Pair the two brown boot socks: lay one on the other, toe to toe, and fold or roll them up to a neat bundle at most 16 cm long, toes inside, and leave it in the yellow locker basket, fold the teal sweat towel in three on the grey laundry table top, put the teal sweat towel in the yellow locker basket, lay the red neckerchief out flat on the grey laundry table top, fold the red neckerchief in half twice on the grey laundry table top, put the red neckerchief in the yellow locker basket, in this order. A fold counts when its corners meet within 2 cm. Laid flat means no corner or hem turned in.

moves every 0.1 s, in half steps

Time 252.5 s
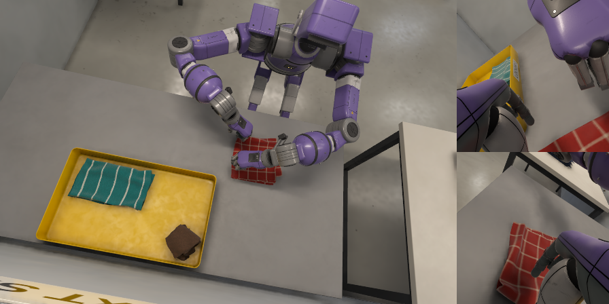C569 R537746362491600504593510464031t515515625i515579626m506543574r490540566e477707425 L543746329491600500599509495031t515485624i515422625m506457574r490460566e632718356

R517484489495550489500 L619482491502472490500e610500491
R517486489493550490500 L616486490501472488500e603496499
R514488488494550492500 L617488488501470488500
R512490487495554494500 L618494485504468489500
R503496483496558496500 L615510475504462494500
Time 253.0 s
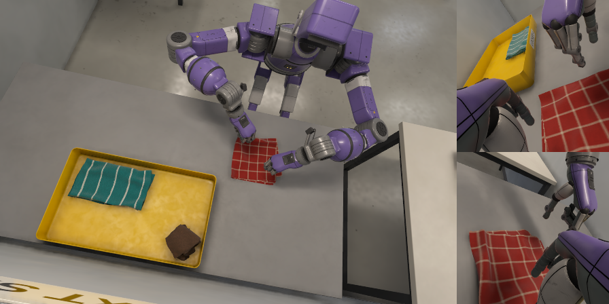C569 R541743359499600500566501425031t515515625i515579626m506543574r490540566e475706430 L574743326499600500597501523031t515485624i515422625m506457574r490460566e661717356

R496500479499560498500e499492498 L606524466501458497500
R494504479500560500500e503492487 L603532464502458499500
R493504481500558500500e506494481 L598532464502460499500
R495504485500548500500 L578526472500468500500
R496502488498534501500 L554518482499476498500
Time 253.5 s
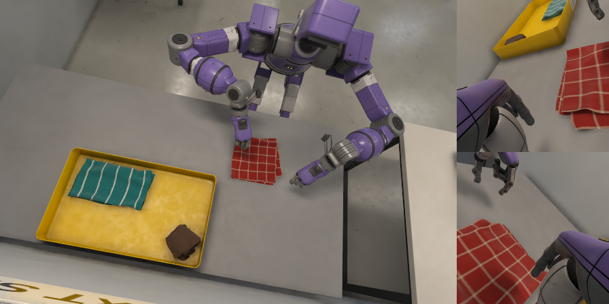C569 R539744354500600500523500403031t515515625i515579626m506543574r490540566e476704427 L598750318499600500584500555031t515485624i515422625m506457574r490460566e681720364

R497502495500518500500 L527510491
R499500498500506500500 L511502495500496500500
R500500500
L500500500
L496502502
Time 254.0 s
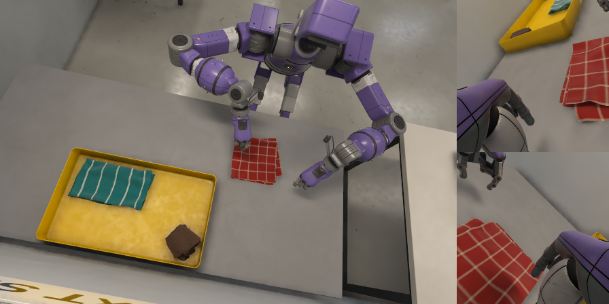C569 R539744353500600500518500402031t515515625i515579626m506543574r490540566e477705425 L601751317500600500582500557031t515485624i515422625m506457574r490460566e684720366

L481504507496500504500
L465508515491500513500
L441516525483500524500
L425524533479500529500
L420532536478500531500e493552513
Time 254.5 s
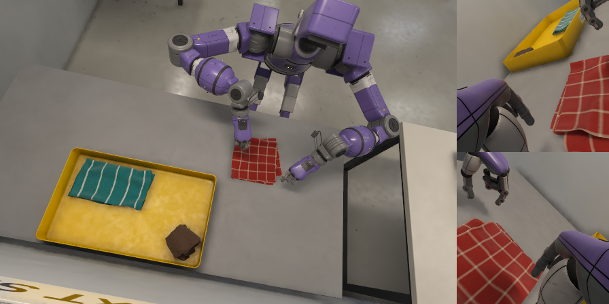C569 R539744353500600500518500402031t515515625i515579626m506543574r490540566e477705425 L589754321485598489580518557031t515485624i515422625m506457574r490460566e683727367

L432538530480500528500
L461538520488500517500
L487532509
L498526501
L499518498
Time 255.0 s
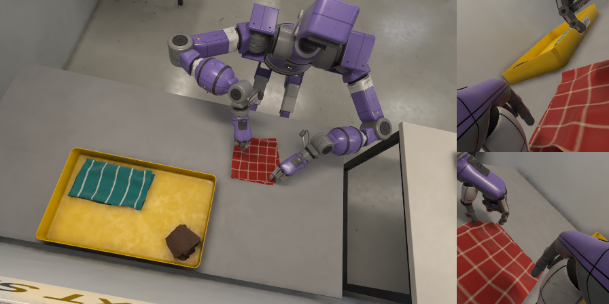C569 R539744353500600500518500402031t515515625i515579626m506543574r490540566e477705425 L579763325472594480577534554031t515485624i515422625m506457574r490460566e682736370

L500510500
hold
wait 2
L497504495
L492504488
L488506486
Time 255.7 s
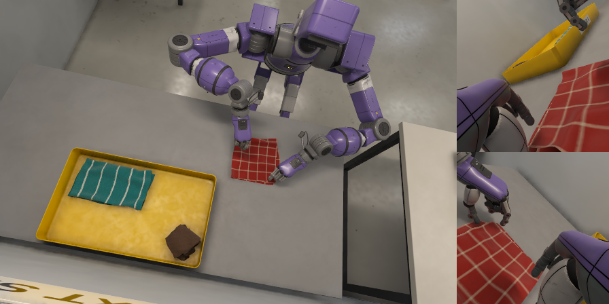C569 R539744354500600500518500402031t515515625i515579626m506543574r490540566e477705425 L577763324472594480577534554030t515484624i515422625m506457574r490460566e680737370

L490506485
L490506485
L490506485
hold
hold
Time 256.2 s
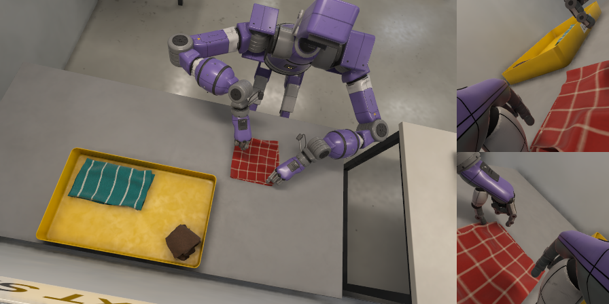C569 R539744354500600500518500402031t515515625i515579626m506543574r490540566e477705425 L575763321472594481577534554030t515484624i515422625m506457574r490460566e677736368

hold
R496506484500508500500t500495500i500505500 Lt499501500
R494512470500516500500t500490500i500510500 Lt499502500
R492518462500520500500t500485500i500515500
R490518458500522500500
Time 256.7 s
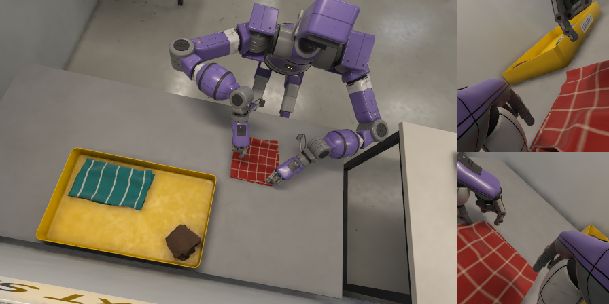C569 R537746347500600500506500400049t515503625i515591626m506543574r490540566e478706421 L575763321472594481577534554030t515484624i515422625m506457574r490460566e677737368

R490518458500522500500
R490520458500522500500t500498499e512502471
R493526463499520498500
R494532471498518501500
R496540479498516501500
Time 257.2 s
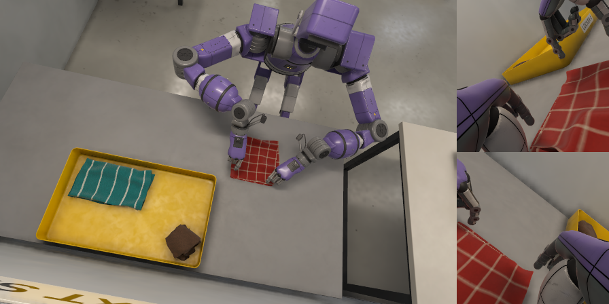C569 R535753338500600500488500401054t515500624i515594626m506543574r490540566e482708414 L575763321472594480577534554030t515485624i515422625m506457574r490460566e677737368

R498546487500512500500
R499546494500506500500 Lt499502501
R500542496500504500500
R499532498
R500522500
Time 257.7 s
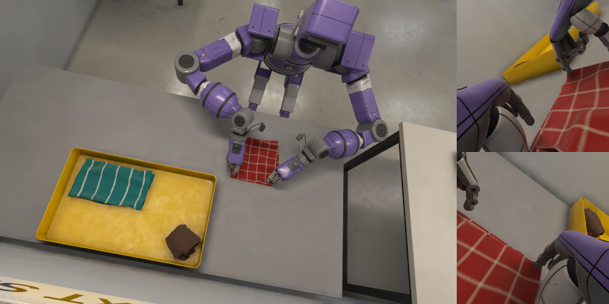C569 R535763337500600501483501401054t515499624i515594626m506543574r490540566e483713412 L575763321472594481577534554030t515484625i515422625m506457574r490460566e677737368

R500518500
R500516500
R499510498
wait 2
Lt499503499
Ri500500499 L500508496
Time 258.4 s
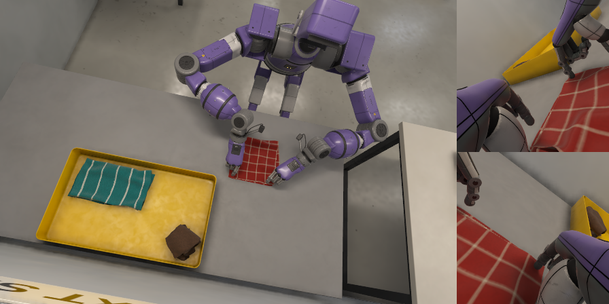C569 R535766336500600500483500402054t515499624i515594626m506543574r490540566e483714412 L575763321472594480577534554030t515484625i515422625m506457574r490460566e677737368

R500506500 L497508490
R500506500500500500500 L495506482
R498506501 L495506480
R499506503 L494506479
R501508502 L494508479t499501501
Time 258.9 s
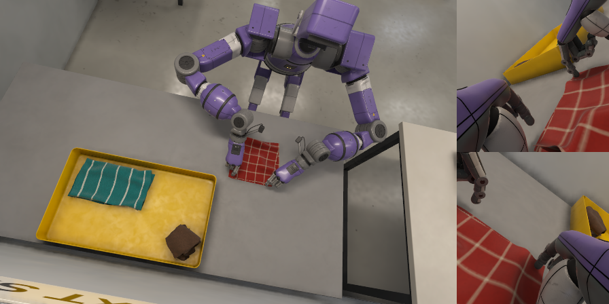C569 R535766337500600500483500402055t515499624i515594625m506543574r490540566e483715412 L574763318472594481577534554032t515486624i515422625m506457574r490460566e675736367

R500508500498498501500t500500501i500500501 L494508479
hold
L499508494498500501500
Lt499501500
Rt500502500i500497500
Rt500507501i500492501m500500498r500500498 Lt499500500
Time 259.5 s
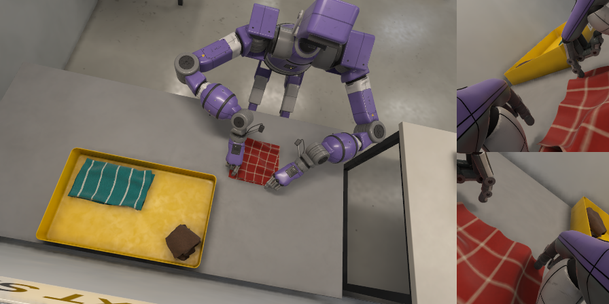C569 R535766337500600499483499401054t515499625i515594626m506543574r490540566e483715413 L573763315472594480577534554031t515486624i515422625m506457574r490460566e674736366

Rt501513501i501487501m500500497r500500497 L504502494
Rt500513501m500500497r500500497 L505498493e506488499
Rt500509500i500494500m500500497r500500497 L510494493e511486499
Rt500505500i500499500m500500497r500500497 L512494494e513492503
Rt500503499i500501499m500500497r500500497 L509498495t500499500
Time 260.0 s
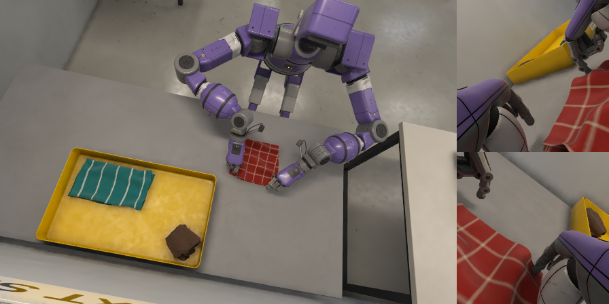C569 R535766337500600499484499401043t515505625i515584626m506544570r490540562e483714413 L575762314472594480577534554031t514486624i515422625m506457574r490460566e675734366

Rt500502500i500502500m500500497r500501497
Rr500501499
Rt500503500i500500499m500500501r500501501
Rm500500502r500500502
Rt500502500i500501500m500500503r500500503 L500500500
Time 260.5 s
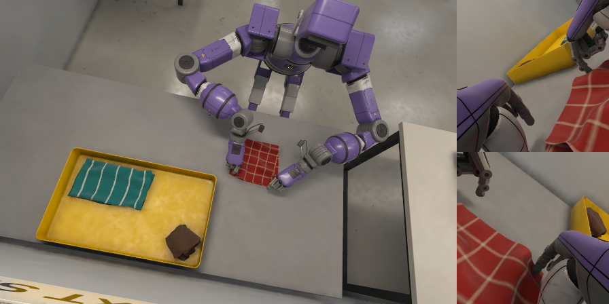C569 R535766337500600499483499401044t515505624i515585625m506543569r490541561e483714413 L575762314472594480577535554031t515485625i515422625m506457574r490460566e676734366

Rt500503500i500501500m500500503r500499503 L505500502
L508502503502500499500
Rm500500502 L505508502
R498510501r500500501 L500510500
Rm500500501
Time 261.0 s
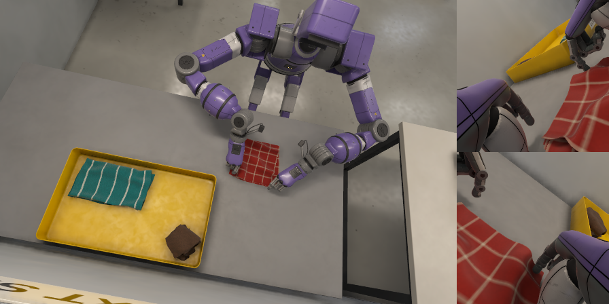C569 R535766337500600499483499401044t515505624i515585625m506543572r490540564e483714413 L576763315472594481577534554031t515485624i515422625m506457574r490460566e677734367

Rm500500501r500500501 L500502500
Lt501500500
Rt500502500r500500501
hold
hold
Rm500500501 L499502498
Lt500501500
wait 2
L492502497
L485502496
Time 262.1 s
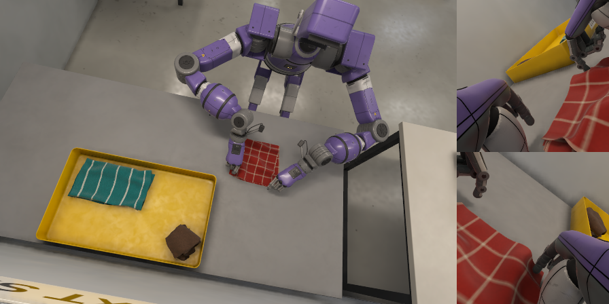C569 R535766337500600499483499401044t515505624i515586625m506543574r490540565e483714413 L575763314472594481577534554031t515485624i515422625m506457574r490460566e676734366

L482502496
L483502497
L483502497
L485502496498500501500
L489502496
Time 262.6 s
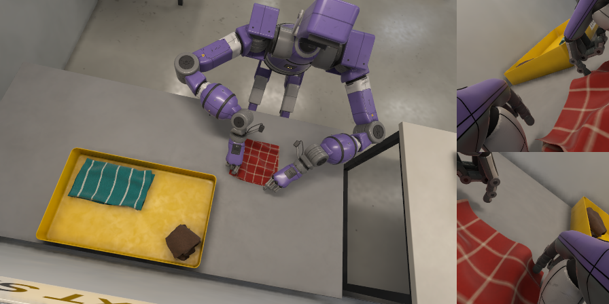C569 R535766337500600499483499401044t515505624i515586625m506543574r490540565e483714413 L571763314472594480577534554031t515485624i515422625m506457574r490460566e672735365

hold
hold
hold
R501488502t500508500i500494500 L508484498t500498500i500502500
R506468499t501517500i501486500m500500497r500500498e500480496 L523464497503500496500t501492499i501507499m500500498r500500499
R525454492500494500500t502525497i502477497r500500497 L556456496510500488500t501487498i501513498m500500497r500500497
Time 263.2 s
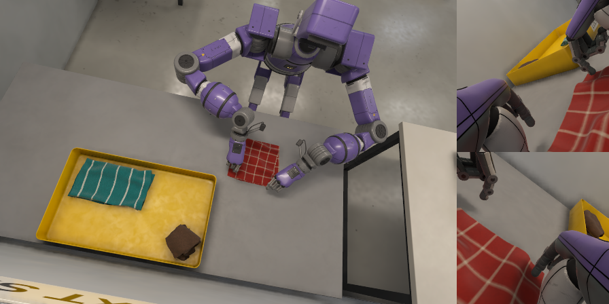C569 R536763337500600499483499401034t515513624i515579625m506543573r490540565e483713412 L573760313473594481577533554027t515483624i515424625m506457574r490459566e673733365

R546456488501490502500t502525495i502476495m500500497 L588464496516500478500t501486498i501513498m500500497
R563468484501488502500t499495501i499505501m500500503r500500503 L599474497518500478500t499505501i499495501m500500502r500500502
R547484487t498488503m500500502 L564486499512502485500i499490502m500500502
R520494495500496500500t499486503m500500502 Lm500500502
Rm500500502 Lm500500501
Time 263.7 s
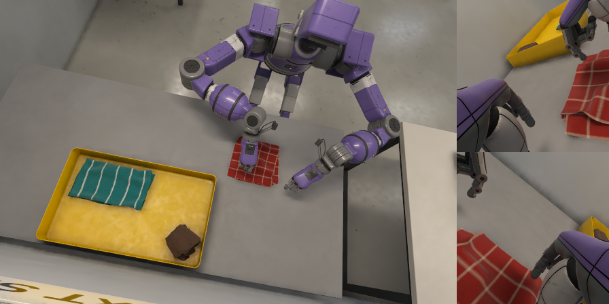C569 R547756334499600500491500400026t515519625i515575626m506543573r490540566e488710404 L591754313486599491581516556026t515482624i515424625m506457574r490460566e682724366

hold
hold
R520500495500498500500 L509498500501500497500
R541498488500496500500 L518494500503500496500
R568496479500494500500 L531492500505500493500
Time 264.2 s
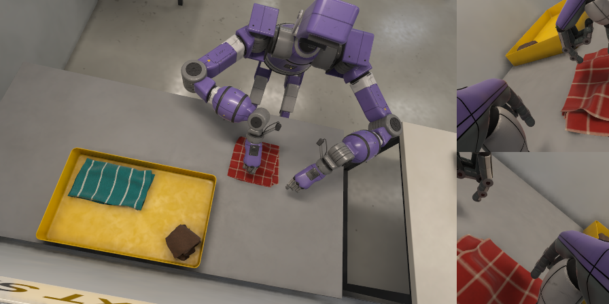C569 R552756332499600500493500400028t515517625i515576626m506543575r490540566e490710401 L594753313489599493581514557028t515483625i515424625m506457574r490459566e682723366

R588498474500494500500 L543490501508498489500
R593512471500494500500e564506441 L559490501509500487500
R579526475e557510453 L566492502511500486500
R551536485499498498500e539516471 L547494503508500489500
R521538494 L521498503504500494500
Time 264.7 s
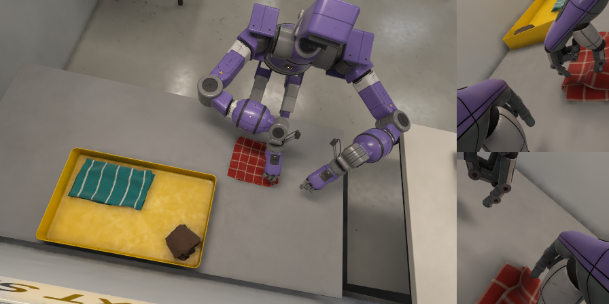C569 R571761326500600500497500400028t515517625i515576626m506543575r490540566e505713388 L607751314499600500582501557028t515483625i515424625m506457574r490459566e688719368

R504532498
R499520498
R500510500
hold
hold
hold
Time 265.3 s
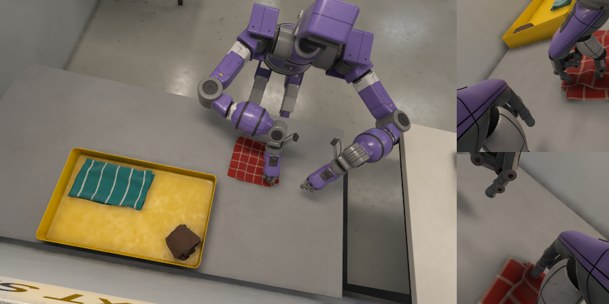C569 R571765326500600500497500400028t515517625i515576626m506543575r490540566e505716388 L608751314500600500582500557028t515483625i515424625m506457574r490459566e688719368

Rt500504500i500497500
Rt500507500i500494500
Rt500507500
Rt500506500i500494500
Rt500505500i500494500
Rt500505500i500494500
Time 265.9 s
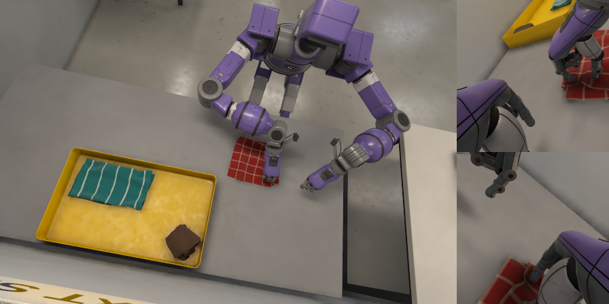C569 R571765326500600500497500400015t515525625i515569626m506543575r490540566e505716388 L608751314500600500582500557028t515483625i515424625m506457574r490459566e688719368

Rt500505500i500493500
Rt500505500i501493500
Rt500505500i501493500
Rt500506500i501493500
Rt499506499i500493499
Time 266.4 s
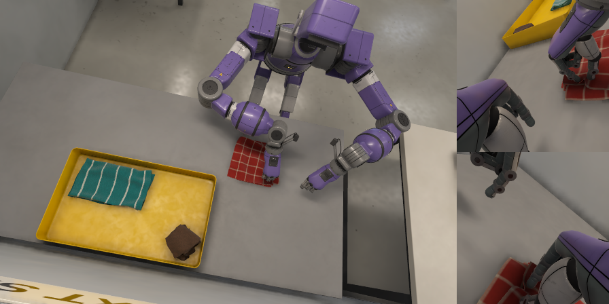C569 R571765326500600500497500400005t515532625i516560626m506543575r490540566e505715388 L608751314500600500582500557028t515483625i515424625m506457574r490459566e688719368

Rt500506499i501492499
Rt500506499i501493499
Ri501495499
Rt500504500i501495499
Rt500505500
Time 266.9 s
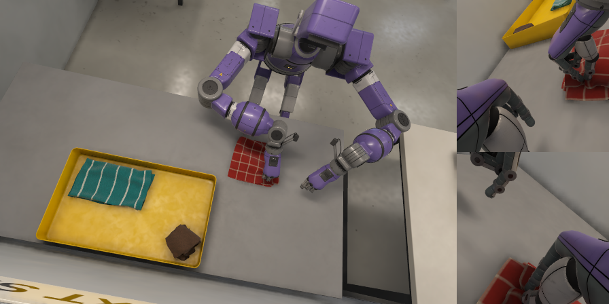C569 R571765326500600500497500400000t515538625i517552626m506543575r490540566e505715388 L608751314500600500582500557028t515483625i515424625m506457574r490459566e688719368

hold
Rt500507499i500495498
Rt500507499
Ri500497499
Rt501506498m500500499
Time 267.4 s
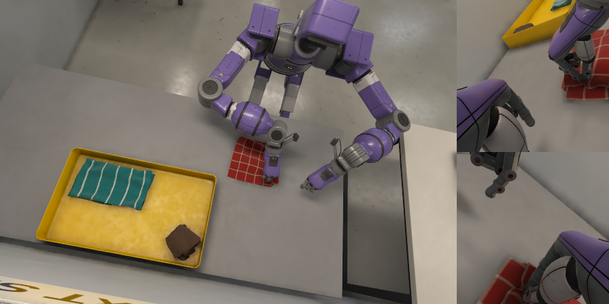C569 R571765326500600500497500400000t514541625i517552626m506543575r490540566e505715388 L608751314500600500582500557028t515483625i515424625m506457574r490459566e688719368

Rt502515494i502486495m500500497r500500498
Rt503524489i504477489r500500497
Rt504526488i505475488m500500497
Rm500500497r500500497
Rt505525489m500500497r500500497
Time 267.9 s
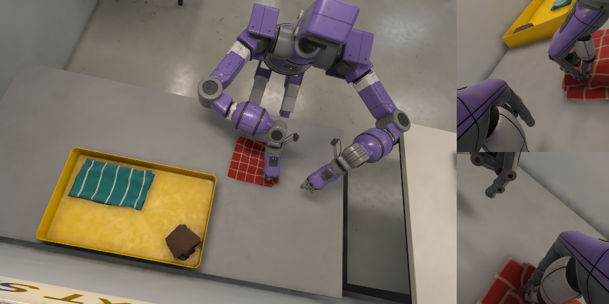C569 R571765326500600500497500400000t512543624i517550625m506543571r490541563e505716388 L608751314500600500582500557028t515483625i515424625m506457574r490459566e688719368

R500498500t505524489
R500484500500496500500t504512495i502488495m500499500r499500500
R500470500500488500500t503487501i499514502m500500503r500500503
R498470501500472500500t503477501i498529501m500500505r500500505
R496480502500458500500t502473500i498528500
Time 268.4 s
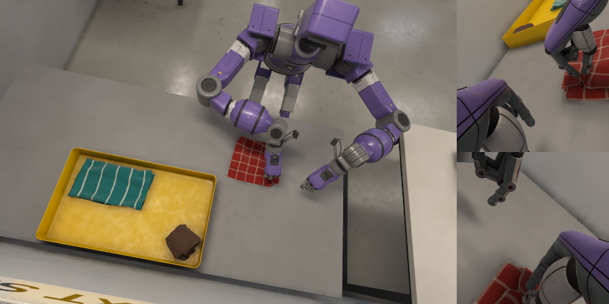C569 R571760326500600500507500400005t515533625i516562627m506543572r490540564e504713389 L608751314500600500582500557028t515483625i515424625m506457574r490459566e688719368

R496484502500448500500t500479499i499519498e472486521
R496484502500444500500t500489499i500507499e474486520
R496486502500444500500e482488514
R498490501502444499500
R497492499502444499500
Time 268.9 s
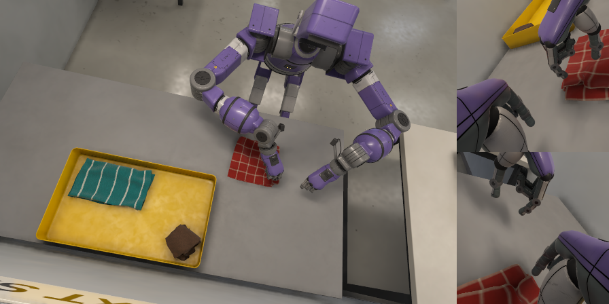C569 R570757327500600500554501416035t515512624i515581626m506543574r490541566e498711393 L608751314500600500582500557028t515483625i515424625m506457574r490459566e688719368

R498496501500444500500
R498500501500444500500
R498500501500444500500
R498500501500444500500
R498500501500450500500
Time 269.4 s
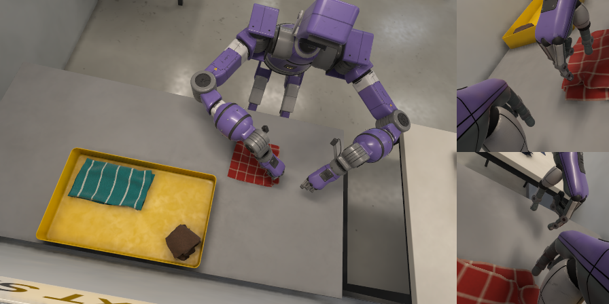C569 R570756327500600500588500453035t515512624i515581626m506543574r490541566e500713392 L608751314500600500582500557028t515483625i515424625m506457574r490459566e688719368

R500500500500460500500
R498500501500472500500
R500500500500484500500e508496494
hold
R500500500
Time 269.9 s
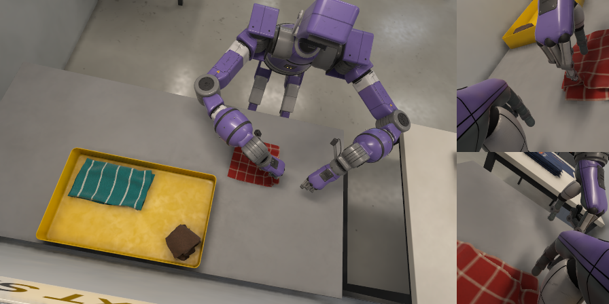C569 R570756327500600500597500474035t515512624i515581626m506543574r490541566e503714390 L608751314500600500582500557028t515483625i515424625m506457574r490459566e688719368

R501500502500500500500
R500502500
R507518496498498496500
R513534495499498494500
R514538497499498494500
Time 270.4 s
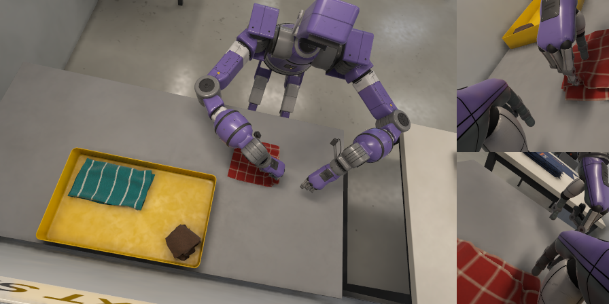C569 R571760327502600500597498475035t515512624i515581626m506543574r490541566e504717389 L608751314500600500582500557028t515483625i515424625m506457574r490459566e688719368

R511534499498498496500
R504526500
R502518499499500498500
R499510498
hold
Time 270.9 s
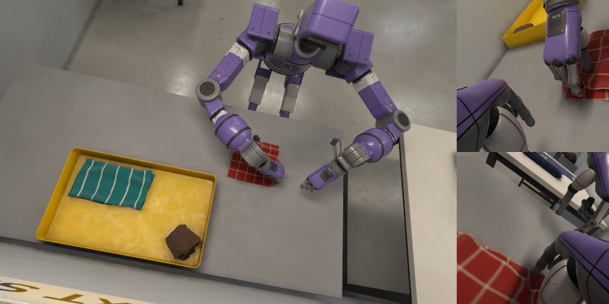C569 R573765326504600499597495476035t516512624i515581626m506543574r490541566e505720390 L608751314500600500582500557028t515483625i515424625m506457574r490459566e688719368

Rt499501500
hold
Rt499504500i500497500
Rt499506500i500495500
Ri500495500
Ri500495500
Rt500504500i500494500
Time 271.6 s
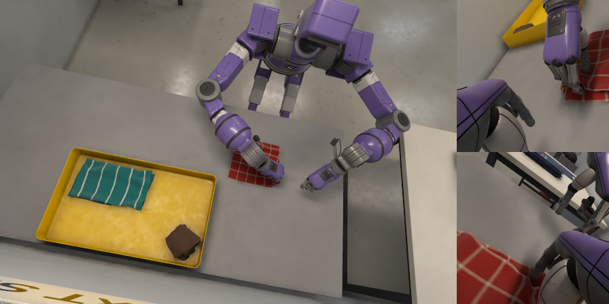C569 R573765326504600499597496476028t515516624i515575626m506543574r490541566e505720390 L608751314500600500582500557028t515483625i515424625m506457574r490459566e688719368

Rt500504500i500494500
Rt500504500i500494500
Rt500504500i500494500
Rt500505500i500494500
Ri500494500
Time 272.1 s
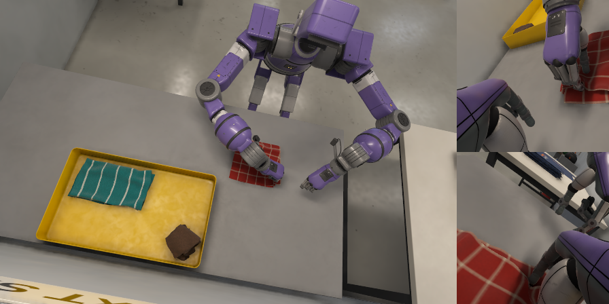C569 R573765326504600499597496476020t515519624i515566626m506543574r490541566e505720390 L608751314500600500582500557028t515483625i515424625m506457574r490459566e688719368

Rt500505500i500494500
Rt500505500i500494500
Rt500505500i500493500
Rt500505500i501493500
Rt500506500i501493500
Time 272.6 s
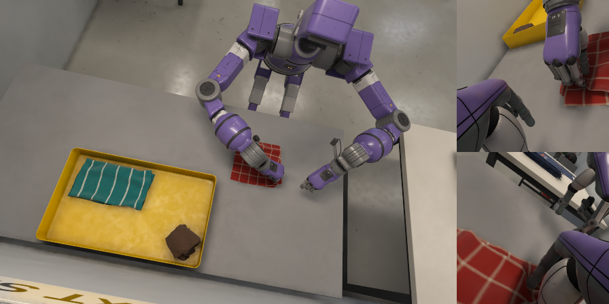C569 R573765326504600499597496476010t515524625i516556626m506543574r490541566e505720390 L608751314500600500582500557028t515483625i515424625m506457574r490459566e688719368

Rt500506500i501493499
Rt500506500i501493498
Rt500506500i501494498
Rt501507500
Rt500507500
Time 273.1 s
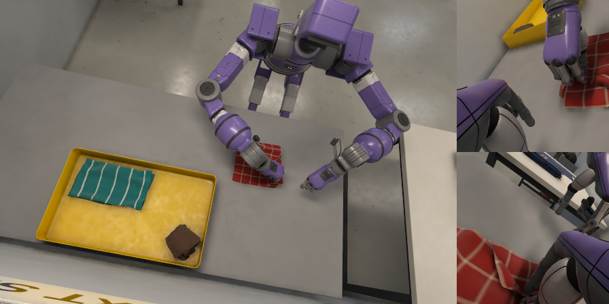C569 R573765326504600499597495476000t515531625i517548624m506543574r490541566e505720390 L608751314500600500582500557028t515483625i515424625m506457574r490459566e688719368

Rt500508499
Rt500509499
Rt501509499
Rt501504499i500502501
Rt501513496i501492497m500500499r500500499
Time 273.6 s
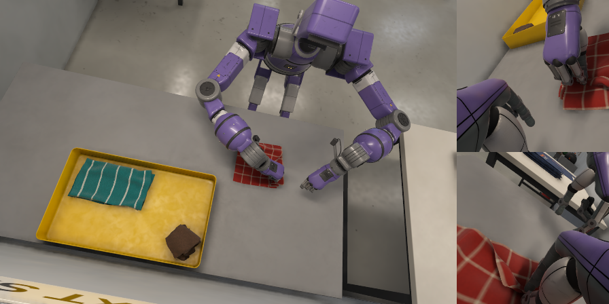C569 R573765326504600499597495476000t515536625i517551625m506543574r490541566e505720390 L608751314500600500582500557028t515483625i515424625m506457574r490459566e688719368

Rt502521492i503482492m500500497r500500497
Rt503526489i505476488
Rm500500497r500500497
R496502502m500500497r500500497
R494502501m500500497
